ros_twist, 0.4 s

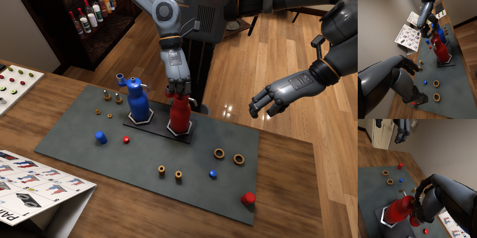R 517 54 267, -1 3 -100, 87 50 1, 1, tips 17 33 107, 25 57 109, 6 44 65, -13 42 58. L 540 317 308, 0 0 -100, -51 86 0, 69, tips 17 -4 124, 27 -89 125, 6 -89 125, -13 -41 66. Base. Camera 910 147 704, -54 -13 -83, -28 96 4

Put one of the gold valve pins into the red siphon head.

right_twist: {linear: {x: 0.001, y: 0.001, z: -0.013}, angular: {x: 0.00, y: 0.00, z: 0.00}}
right_gripper: {position: 0.000}
right_thumb: {thumb_x: 0.000, thumb_y: 0.000, thumb_z: 0.000}
right_index: {index_x: 0.000, index_y: 0.000, index_z: 0.000}
right_middle: {middle_x: 0.000, middle_y: 0.000, middle_z: 0.000}
right_ring: {ring_x: 0.000, ring_y: 0.000, ring_z: 0.000}
left_twist: {linear: {x: 0.000, y: 0.000, z: 0.000}, angular: {x: 0.00, y: 0.00, z: 0.00}}
left_gripper: {position: 0.069}
left_thumb: {thumb_x: 0.000, thumb_y: 0.000, thumb_z: 0.000}
left_index: {index_x: 0.000, index_y: 0.000, index_z: 0.000}
left_middle: {middle_x: 0.000, middle_y: 0.000, middle_z: 0.000}
left_ring: {ring_x: 0.000, ring_y: 0.000, ring_z: 0.000}
cmd_vel: {linear: {x: 0.000, y: 0.000}, angular: {z: 0.000}}
